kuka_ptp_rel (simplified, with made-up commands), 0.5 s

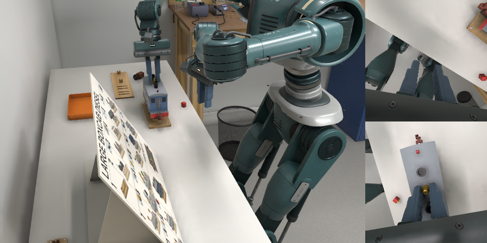R joints 94 43 -100 111 97 -68 -25, 423 -107 982, 0 26 -96, 100 0 0, 13. L joints 89 21 -99 124 -96 83 -56, 294 29 953, 0 0 -100, 34 -94 0, 24. Torso joints 433. Base. Camera 610 1044 1485, -21 -84 -49, -97 24 0

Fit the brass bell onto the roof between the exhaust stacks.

R: PTP_REL {A1 -0.57, A2 -0.25, A3 -0.81, A4 -0.39, A5 -0.63, A6 0.96, A7 -0.21}
R: GRIP(0.0)
L: PTP_REL {A1 -0.16, A2 0.01, A3 -0.15, A4 -0.18, A5 -0.17, A6 -0.12, A7 -0.17}
SET_torso({t1 1.2})
